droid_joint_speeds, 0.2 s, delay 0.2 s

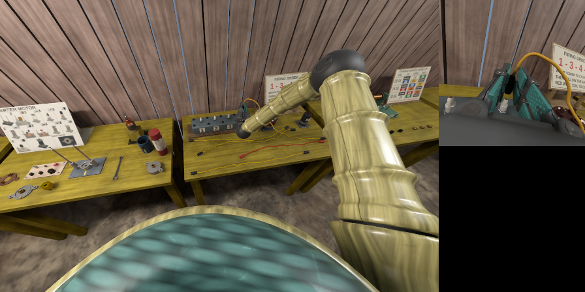R joints 107 4 26 91 0 73 154, 968 -14 965, 100 7 0, 7 -100 1, 16. Torso joints 705. Base. Camera 126 11 1549, 63 10 -77, 16 -99 0

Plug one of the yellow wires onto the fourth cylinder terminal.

[-0.03, 0.01, 0.00, -0.03, 0.01, -0.09, -0.01, 1.00, 0.000, 0.000, 0.000, 0.00]
